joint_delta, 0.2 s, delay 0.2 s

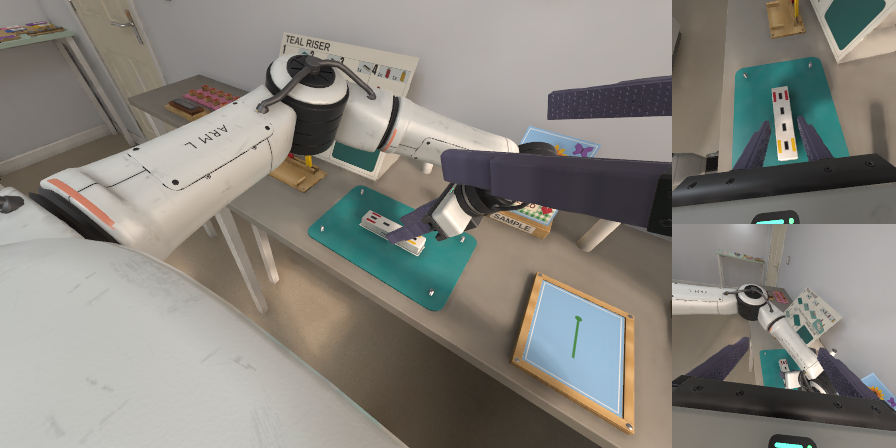R joints 66 21 -31 129 -107 83 15, 395 52 347, 35 83 -42, 93 -34 10, 128. L joints 93 6 -110 68 -98 104 149, 527 168 35, 1 58 -82, 100 -2 0, 50. Torso joints 377. Base. Camera 135 47 462, 55 41 -73, 59 -81 0

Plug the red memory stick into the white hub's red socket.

R499500499500499499500500 L598618482641515458409490 B500500500
